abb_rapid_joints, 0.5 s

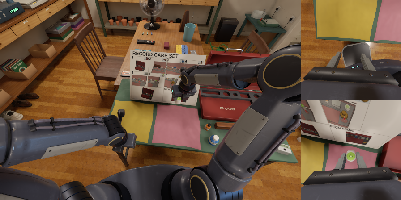R joints -3 22 -4 109 -31 37 21, 480 -235 105, 26 0 -97, 0 -100 0, 32. L joints -45 13 -3 138 -32 37 50, 269 67 102, 17 -6 -98, -29 -96 1, 64. Torso joints 467. Base. Head -9 52. Camera 47 -10 675, 61 -9 -78, -15 -99 0
T_ROB_R: MoveAbsJ [-3.4,21.9,-3.6,109.4,-31.0,37.1,20.6], vmax, fine, tool0;
T_ROB_R: g_MoveTo 32.4;
T_ROB_L: MoveAbsJ [-44.7,13.3,-3.1,138.2,-31.8,36.6,50.1], vmax, fine, tool0;
T_ROB_L: g_MoveTo 64.2;
Set_torso [467.5];
Set_base [0.0,0.0,0.0];
Set_head [-8.5,51.6];

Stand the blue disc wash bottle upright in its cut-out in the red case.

T_ROB_R: g_MoveTo 26.5;
T_ROB_L: MoveAbsJ [-44.7,13.2,-3.1,138.3,-31.9,36.6,50.1], vmax, fine, tool0;
T_ROB_L: g_MoveTo 64.6;
Set_base [-0.2,-151.3,-6.7];
Set_head [-8.6,51.6];
